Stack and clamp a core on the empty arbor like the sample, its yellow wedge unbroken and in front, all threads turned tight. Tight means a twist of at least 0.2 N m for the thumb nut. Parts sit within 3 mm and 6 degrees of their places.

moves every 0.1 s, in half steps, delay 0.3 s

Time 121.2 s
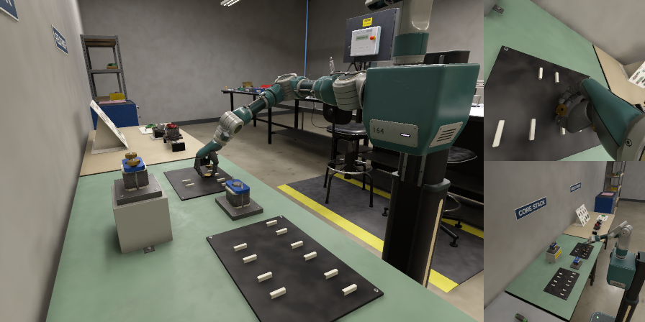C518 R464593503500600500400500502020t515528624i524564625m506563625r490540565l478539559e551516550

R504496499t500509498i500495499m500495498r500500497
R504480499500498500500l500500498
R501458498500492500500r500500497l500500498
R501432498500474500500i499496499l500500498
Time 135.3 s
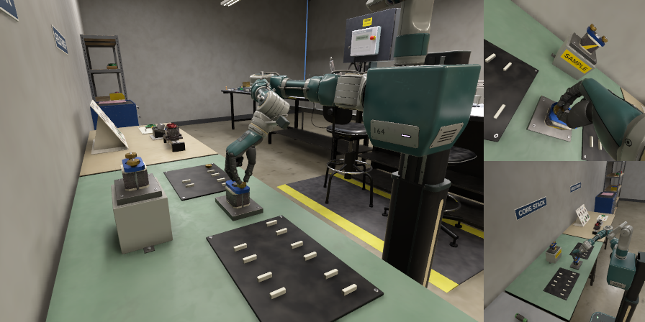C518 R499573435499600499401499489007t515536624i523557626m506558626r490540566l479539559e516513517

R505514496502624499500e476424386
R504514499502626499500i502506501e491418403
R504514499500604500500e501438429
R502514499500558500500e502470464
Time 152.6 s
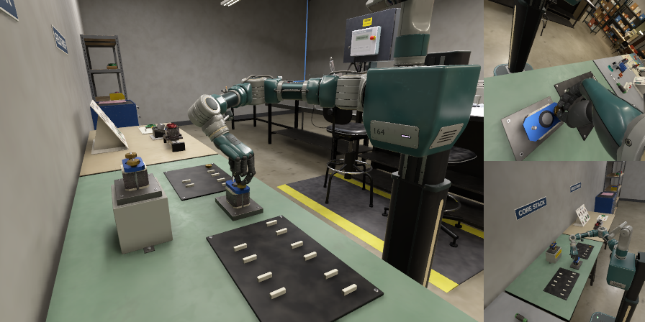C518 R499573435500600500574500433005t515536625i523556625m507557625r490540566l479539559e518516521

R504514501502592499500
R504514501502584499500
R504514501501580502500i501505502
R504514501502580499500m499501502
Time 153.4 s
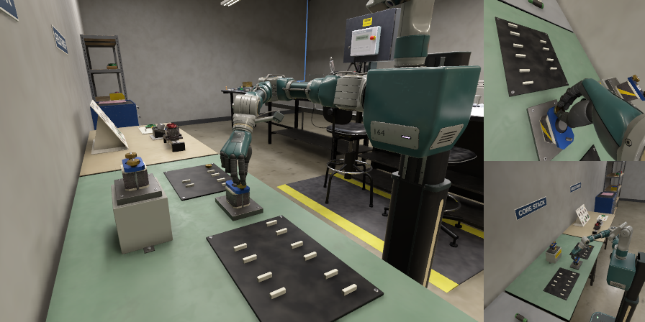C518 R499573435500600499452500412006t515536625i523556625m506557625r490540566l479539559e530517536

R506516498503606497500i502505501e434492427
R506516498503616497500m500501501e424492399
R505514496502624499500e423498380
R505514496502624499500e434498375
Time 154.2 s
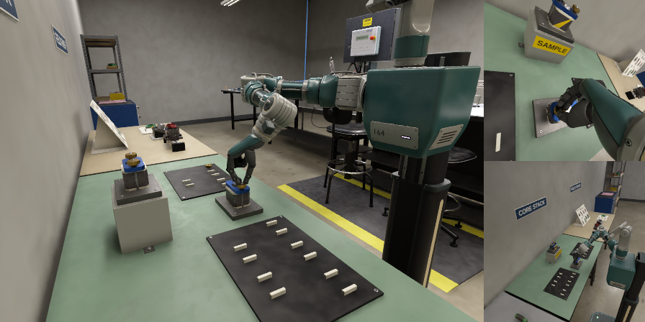C518 R499573435500600499408500540006t515536625i524557625m506557625r490540566l479539559e509512502

R502514499500586500500e501452444
R502512501500540500500
R504514501i500504501m501500500
hold
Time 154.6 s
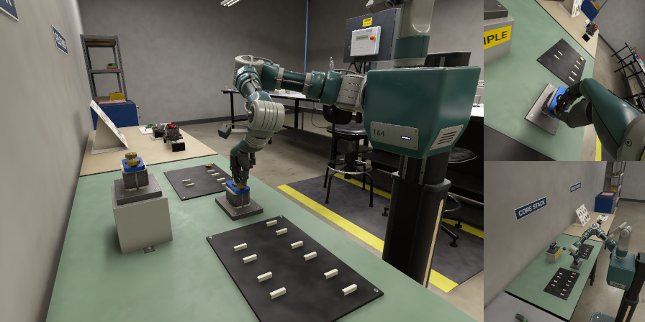C518 R499573434500600500469500595006t515536625i524557626m506558626r490540566l479539559e507497484

Ri500505501
R504512501
R504506501498498501500
R504500501498490501500
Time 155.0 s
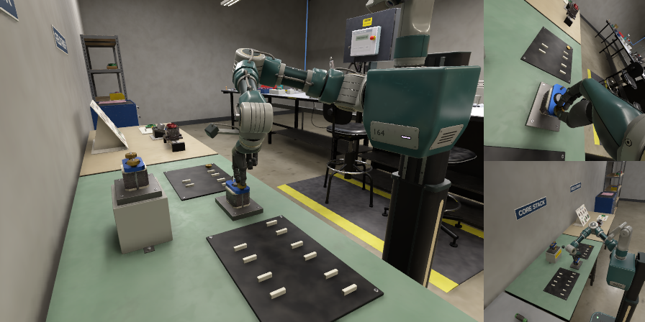C518 R499573434500600501477499597006t515536625i524558626m507557625r490540566l479539559e507496483

R504496501498454499500m500501500
R505494503498412499500m499500500e512484544
R505494503498388501500i501501501
R505496503500382500500i500497499e523492581
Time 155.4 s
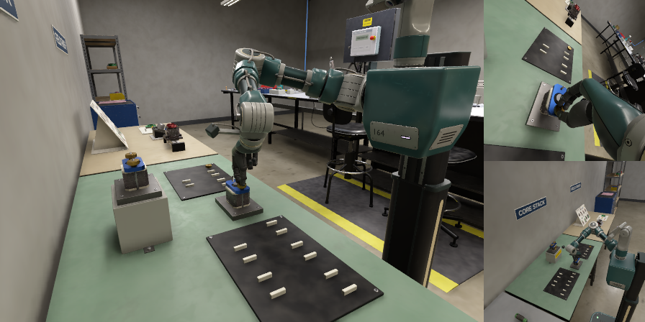C518 R499573434500600500471500596007t515536625i524559626m507558626r490540566l479539559e508495485

R504500501500380500500i500496499
R504500501498380501500e540538628
R504500501498382499500
R503498503498384499500e567544629
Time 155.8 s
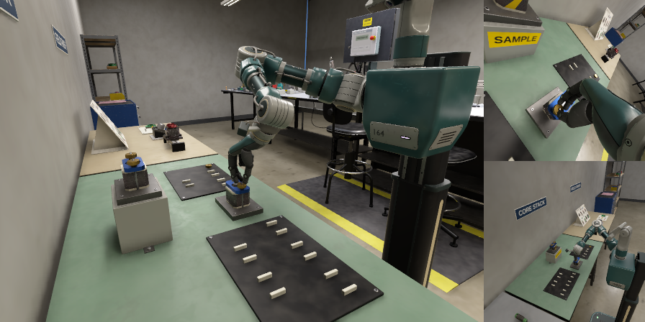C518 R499573435501600500412501548007t515536625i524560626m506558625r490540566l479539559e512494501

R502498499498392501500
R502498499496402501500
R500500500496410501500
R500498500496418499500
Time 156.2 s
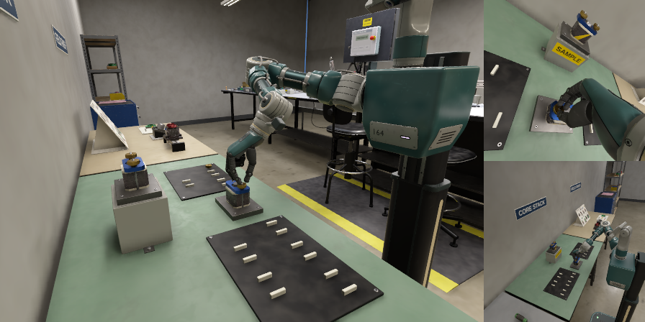C518 R500573435501600501405501467006t515536625i524558626m506558625r490540566l479539559e523502525

R499498498498422499500
R499498498498426499500e510524512
R499500498498426501500e502530508
R500500500498424501500e490532494
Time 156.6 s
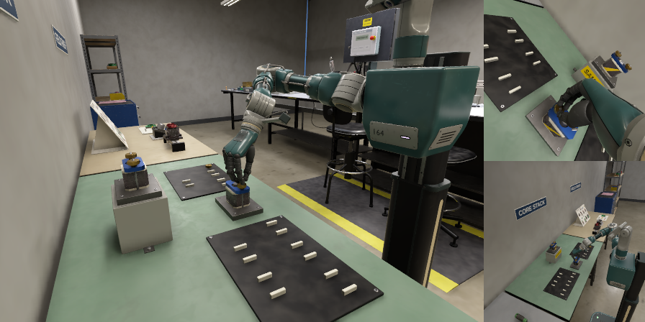C518 R500573436500600501442501418006t515536625i524558626m506558625r490540566l479539559e530507534

R500498500498422501500e481526485
R500500500500412500500e466528468
R501500498500398500500
R501500498499386498500
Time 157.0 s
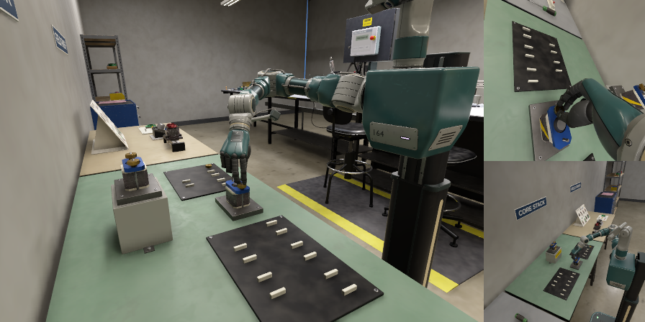C518 R499572436500600501492501400006t515536625i524558626m506558625r490540566l479539559e528513533

R501498496498380499500
R501498498499380498500
R503498497500380500500e446498405
R503500497500380500500e454482403
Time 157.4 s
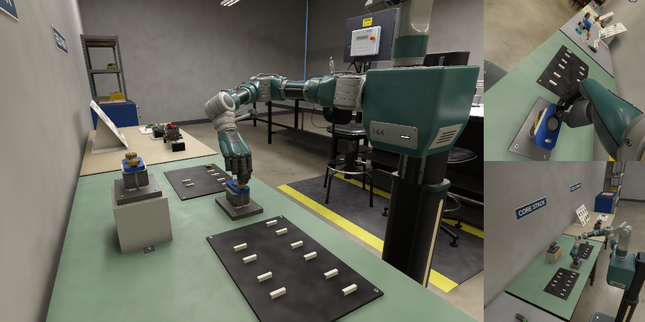C518 R499573436500600500560500420006t515536625i524558626m506558625r490540566l479539559e518516521

R501498498501380502500
R502502499502402501500
R502508499502436501500e485496452
R501512502502470501500
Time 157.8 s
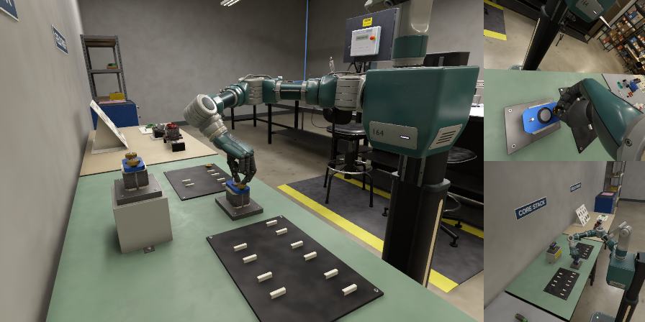C518 R499573435501600499600499492006t515536625i524558626m506558625r490540566l479539559e509514502

R501510502502492501500
R501512502502532501500i499499499
R499512502503580503500m501501501
R499512504503612503500
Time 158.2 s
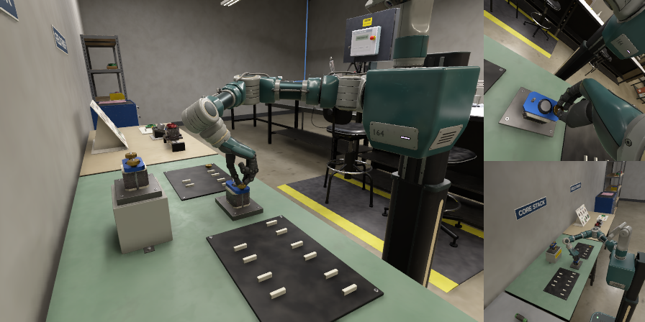C518 R499574435501600499595499532006t515536625i524558626m506557625r490540566l479539559e507514496

R499512504502624501500
R502512506502626501500i500499500e552508602
R502512506502626501500m500501502e560500602
R504512505502622499500e564498594
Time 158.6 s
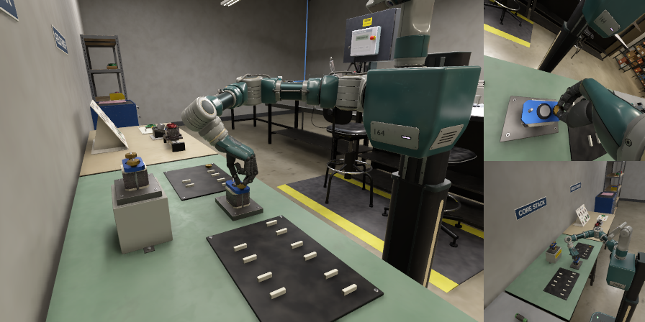C518 R499574435500600500597500477006t514536625i523558625m506557624r490540566l479539559e512516510

R504512507502616499500i500499500m500502502
R506512507502608499500
R507512504502596499500t502500499m500502502
R507512504502586499500t502500500
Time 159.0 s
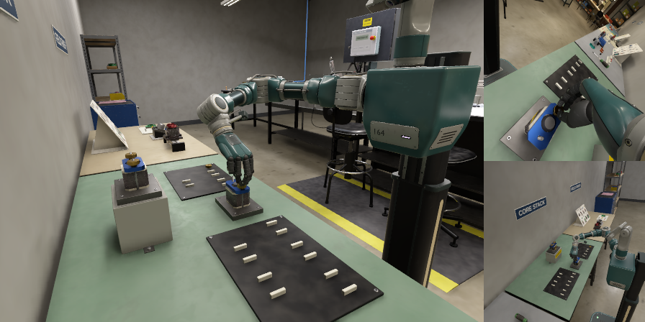C518 R499574435500600499546500411006t514536625i523557625m506557624r490540566l479539559e523516528

R507512502502582499500m500501503
R507512502501580498500m500502502
R509512502501580498500t500504499i500498499m500499500
R509514502501582498500t500507498i499496499m500498499r500500497l500500498
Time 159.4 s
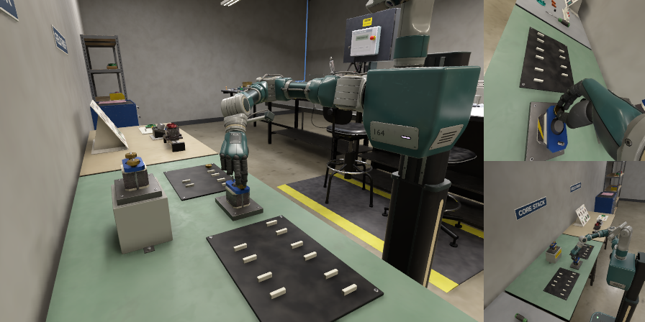C518 R499574435499600500483500402007t516536624i524558625m506558625r490540566l479539559e530516535

R509512502502588499500t500505498i499497499
R509512502502594499500t501506498r500500497l501500497
R506512500502604499500i499496499r500500497l501501497e441494431
R504512499501614498500r500500497e427490404
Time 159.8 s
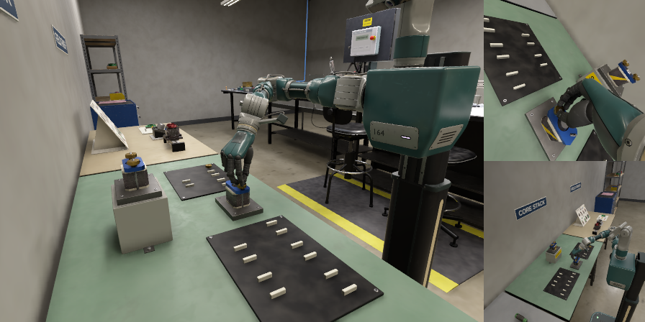C518 R499574435500600500433499426006t514537624i524558625m506558624r490540565l479539558e528517534

R504512499503622497500r500500497l500500498e422494385
R504510499504626499500r500501497l500500498e428502377
R506512498504626499500t502504499l500501498e442476375
R506512500502624499500e461440378
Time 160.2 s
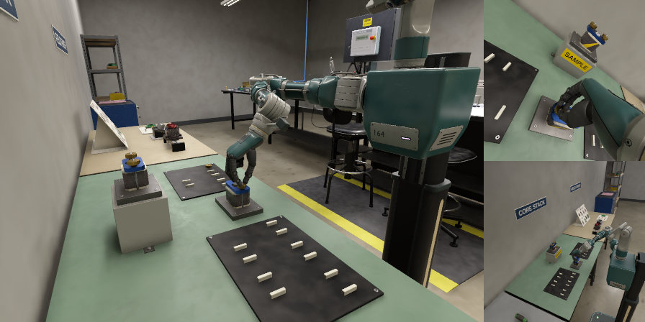C518 R499574435500600499400500491004t514538624i524558626m506556624r490540561l479540555e515515517

R506510500504624499500t502503499r500501499e478414386
R507510502504626499500t502504499e492418405
R507510502502602501500e499442432
R509510502501556502500t503506499i499497499e501474466
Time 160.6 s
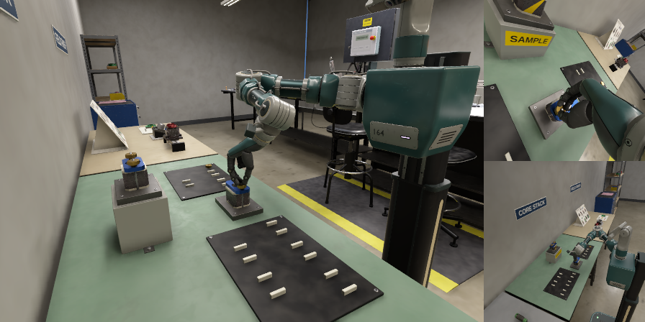C518 R499574434500600499429501570004t513538624i524557625m506558624r490541559l479541553e507504493

Rt503505498r499501499l500501499
Rt503504499
Rt503503499i499498499m500500501
R508504500499498498500t503502500r500500501l500499501
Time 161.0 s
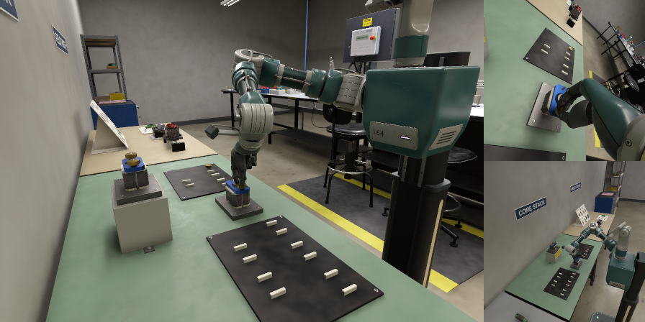C518 R498574434500600500477500597003t512538624i524557625m506557624r490542558l479541553e507496484

R508496500499492498500
R509492502500466500500t502503499
R507492502498422501500t501502499r500500501l501500501
R507492502498390501500t501500500i499497499m500501500e517482560
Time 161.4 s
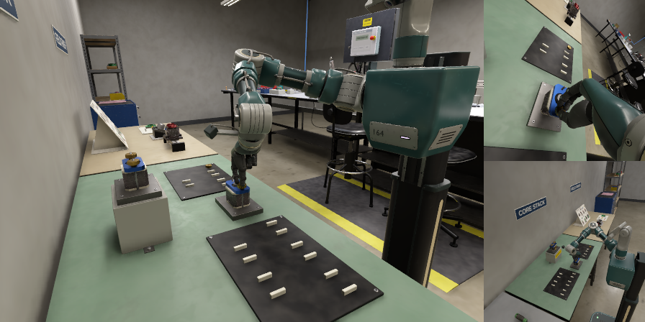C518 R499574434500600500476500597003t514538624i525558625m506556624r490542558l478541552e507496484

R505496503498378501500t500496502i500501501m500501501r500499504l500499503e524486578
R504498501498376501500i500502501l500499503
R504500501499376498500e538538628
R502498501498378501500t500499500r500500502l500500502
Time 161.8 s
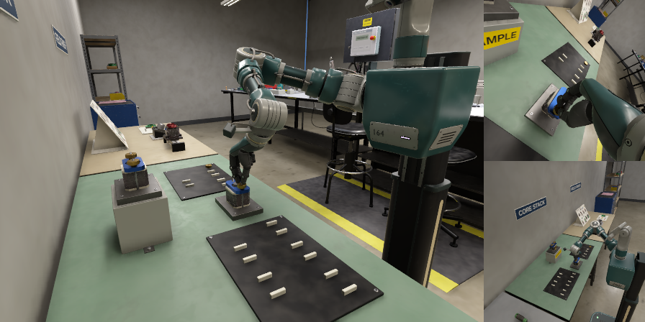C518 R500573435501600500427500568001t515540623i524555625m506557624r490542559l479541554e510493495

R502500501498382501500r500500502e565548635
R502498501498388501500r500500502l500500502
R504498499498400501500r500500502
R501498498496410499500e552530566
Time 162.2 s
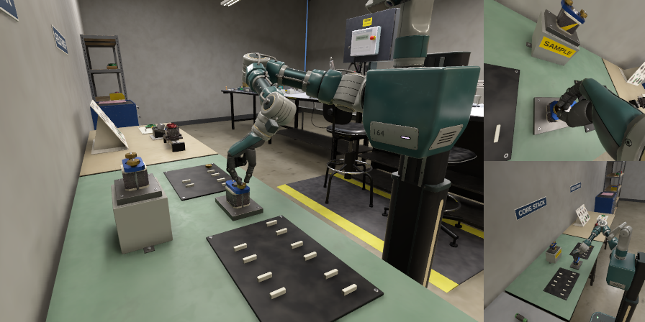C518 R499573435501600501401501489006t515537625i524557626m506558625r490541563l478540557e519501520

R500500500496416499500r500499501l501500501
R500498500496420499500r500499501
R499498498496424499500e514524519
R499498498498426501500e499534504
